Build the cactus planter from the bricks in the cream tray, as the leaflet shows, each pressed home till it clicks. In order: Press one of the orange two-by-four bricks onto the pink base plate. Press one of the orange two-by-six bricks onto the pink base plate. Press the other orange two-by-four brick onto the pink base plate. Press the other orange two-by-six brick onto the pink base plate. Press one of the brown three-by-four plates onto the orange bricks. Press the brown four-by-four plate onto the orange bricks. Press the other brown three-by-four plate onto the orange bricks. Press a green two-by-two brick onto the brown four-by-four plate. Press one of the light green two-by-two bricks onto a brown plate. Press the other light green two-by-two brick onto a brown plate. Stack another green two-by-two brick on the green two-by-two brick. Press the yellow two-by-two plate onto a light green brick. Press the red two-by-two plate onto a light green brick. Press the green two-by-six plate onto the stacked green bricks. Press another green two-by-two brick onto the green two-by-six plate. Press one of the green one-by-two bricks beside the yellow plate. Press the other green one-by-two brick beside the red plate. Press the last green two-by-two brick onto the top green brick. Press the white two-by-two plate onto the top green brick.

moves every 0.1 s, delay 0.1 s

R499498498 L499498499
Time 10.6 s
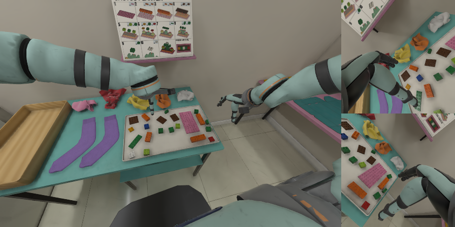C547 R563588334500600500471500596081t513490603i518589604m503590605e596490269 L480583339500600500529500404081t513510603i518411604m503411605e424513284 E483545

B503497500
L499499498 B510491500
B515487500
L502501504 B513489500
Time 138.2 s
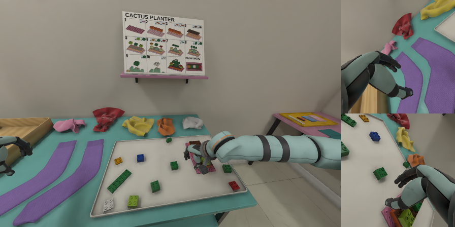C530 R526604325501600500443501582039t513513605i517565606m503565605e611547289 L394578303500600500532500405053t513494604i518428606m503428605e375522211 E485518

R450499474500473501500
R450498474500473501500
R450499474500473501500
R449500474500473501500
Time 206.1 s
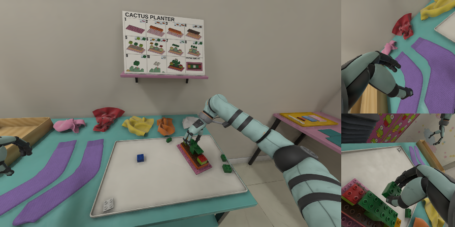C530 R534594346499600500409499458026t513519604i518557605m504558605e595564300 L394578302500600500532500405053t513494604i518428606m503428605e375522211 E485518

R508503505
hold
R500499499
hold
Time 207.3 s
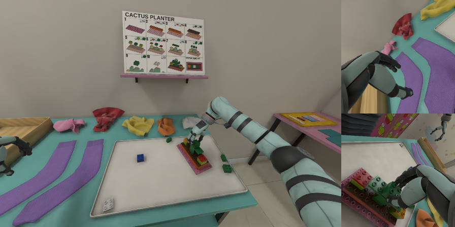C530 R537598350500600500409500459026t513518604i518557605m504558605e594566301 L394578302500600500532500405053t513494604i518428606m503428605e375522211 E485518

R501500500
R500500500
R499500499t503524492i499485495
hold
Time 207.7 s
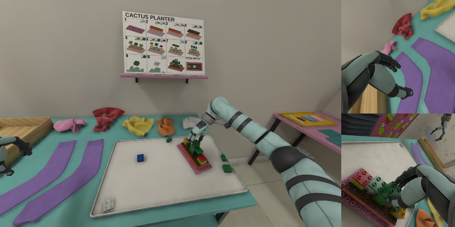C530 R538599350500600500409500459026t513519604i518557605m504558605e594566301 L394578302500600500532500405053t513494604i518428606m503428605e376522211 E485518

R500501498
R500502498
R501504499
R501507499
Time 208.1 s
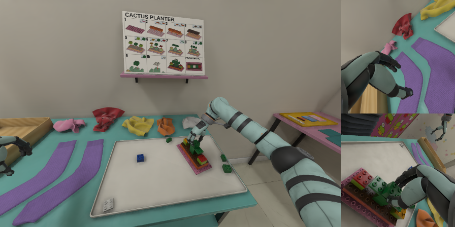C530 R537599350500600500409500459026t513518604i518557605m504557605e594566301 L394578302500600500532500405053t513494604i518428606m503428605e375522211 E485518

R500508499
R500506500
R501506500
hold
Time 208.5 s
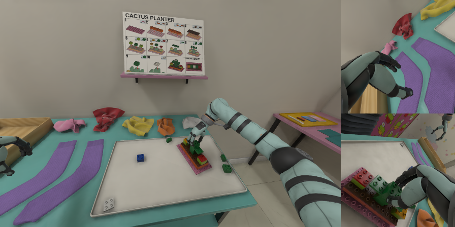C530 R537600351499600501409500459026t513518604i518556605m504557605e594567301 L394578303500600500532500405053t513494604i518428606m503428605e376522211 E485518

hold
R501502499t502513497i500493498m500497499
R500498499t499500500i500500501m500499500
R500496500t500499500i500501500m500501500
R501493499t500499500i500501500m500502500
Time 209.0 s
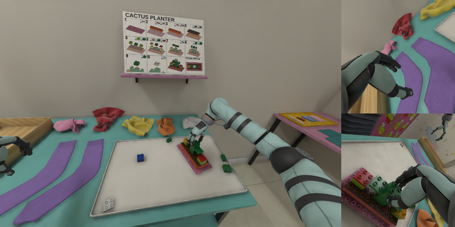C530 R537599350500600500409500459027t513517604i518557605m504558605e594567301 L394578303500600500532500405053t513494604i518428606m503428605e376522211 E485518

R502486498500502500500t500499500i500502500m500502500
R503481498500504500500t500498500i500502500m500503500
R509485498500512500500t500495500i500508500m500507500
R516491498500521500500
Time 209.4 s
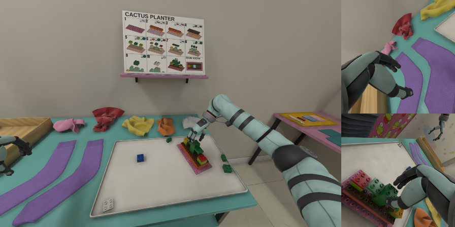C530 R538595350500600500408500462031t513516604i518559605m504560605e595564300 L394577302500600500532500405053t513494604i518428606m503428605e376522210 E485518

R522496498500529500500t500497500
R527498498500535501500
R529499497500538501500
R529500497500538500500
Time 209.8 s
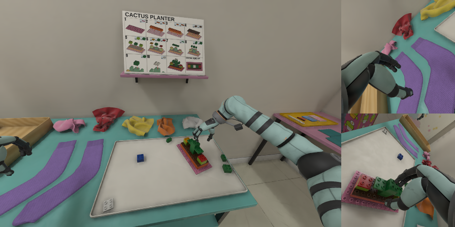C530 R547593350500600500400500503042t513511604i518566605m504566605e608562291 L394578302500600500532500405053t513494604i518428606m503428605e375522210 E485518

R528503498500538500500
R527506498500538500500m499501500
R528510497500538500500
R528514497500538500500
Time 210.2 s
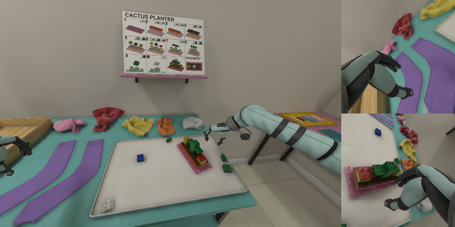C530 R559595349500600500418500558043t513511604i518567605m504566605e621554278 L394578302500600500532500405053t513494604i518428606m503428605e375522211 E485518

R528516497500538501500
R527516498501538500500
R526515498501536500500
R523513498500533500500
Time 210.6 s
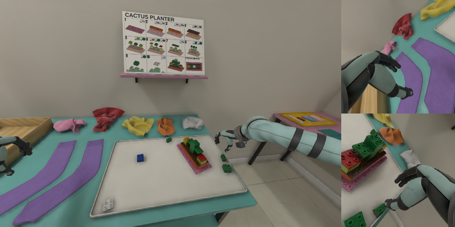C530 R571602349500600500463500593043t513511604i518567605m503567605e625546269 L394578303500600500532500405053t513494604i518428606m503428605e375522211 E485518

R518510498500524500500
R511506499500515499500
R505502499500507499500
R501499499
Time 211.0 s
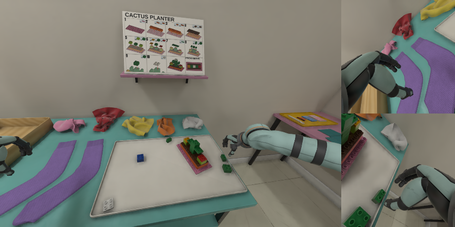C530 R579607348500600500500500600043t513511604i518567605m503567605e626546268 L394578303500600500532500405053t513494604i518428606m503428605e375522211 E485518

hold
hold
R495506496
R491514494
R494517495500501500500
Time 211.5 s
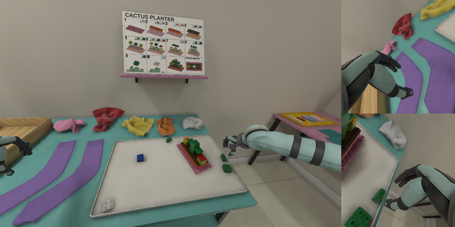C530 R579608348500600500501500600043t513511604i518567605m503567605e626547269 L394578303500600500532500405053t513494604i518428606m503428605e375522211 E485518

R498516498
R500512499
R500508499
R500505499
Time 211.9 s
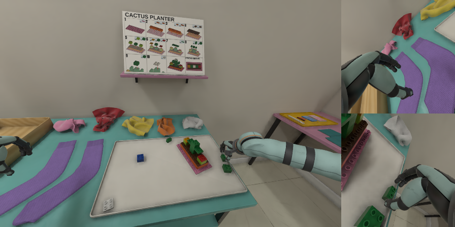C530 R577615347500600500502500600043t513511604i518567605m503567605e626552270 L394578303500600500532500405053t513494604i518428606m503428605e375522211 E485518

R500503498
hold
R500499499
hold
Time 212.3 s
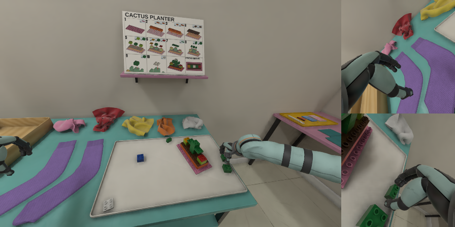C530 R577618347500600500502500600043t513511604i518567605m503567605e626553270 L394578303500600500532500405053t513494604i518428606m503428605e375522211 E485518

hold
Rt500503500i500497500m500498500
Rt500505500i500495500m500495500
hold
Rt500505500i500495500m500495500
Ri500495500m500496500
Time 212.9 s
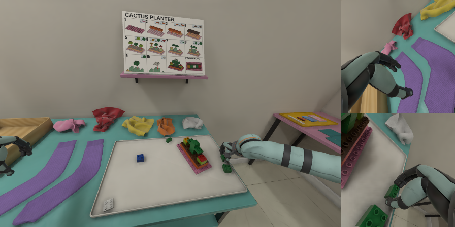C530 R577618347500600500502500600035t513515604i518562605m503563605e626553270 L394578303500600500532500405053t513494604i518428606m503428605e375522211 E485518

Rt499504500i500495500m500496500
Ri500495500m500496500
Rt500499500i500501500m500496500
Rt500503500i500498500m501500500
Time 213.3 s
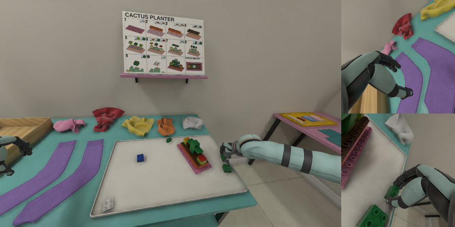C530 R577618347500600500502500600029t513517604i518558606m503559605e626553270 L394578303500600500532500405053t513494604i518428606m503428605e375522211 E485518

Rt501510498i500494498m500499499
Rt501517496i499489497m500497498
Rt501517496m500495498
Ri499489497m500494499
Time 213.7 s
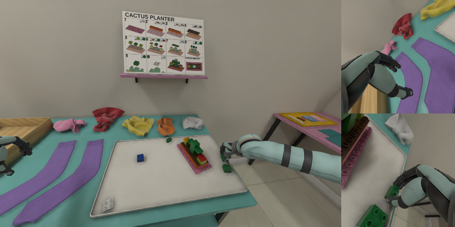C530 R577618347500600500502500600027t513519604i518558605m503559605e626553270 L394578303500600500532500405053t513494604i518428606m503428605e375522211 E485518

Rt502516496
hold
R500497499
R500494499
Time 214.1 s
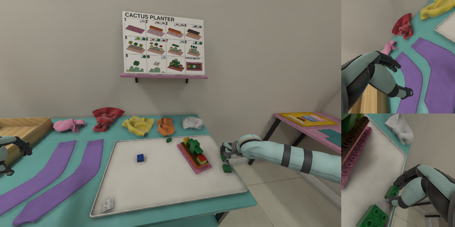C530 R577618347500600500502500600027t513519604i517558605m503558605e626553270 L394578303500600500532500405053t513494604i518428606m503428605e375522211 E485518

R500491499
R499487499
R495479500500504500500
R488471503500509500500
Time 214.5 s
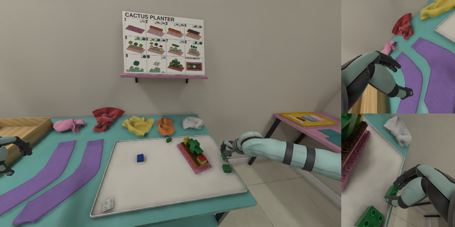C530 R577613347500600500503500600027t513519604i517558605m503558605e626551270 L394578303500600500532500405053t513494604i518428606m503428605e375522211 E485518

R474467507500519500500
R462465511499528500500
R454465513499534500500
R449467514500536500500
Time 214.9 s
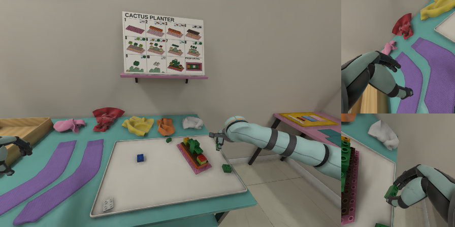C530 R564600351499600499535501593027t513519604i517558605m503558605e619555281 L394578303500600500532500405053t513494604i518428606m503428605e375522211 E485518

R447474514501536499500
R448483513501535498500e429470544
R456493511501531498500e434464531
R465502508500526499500e440461519
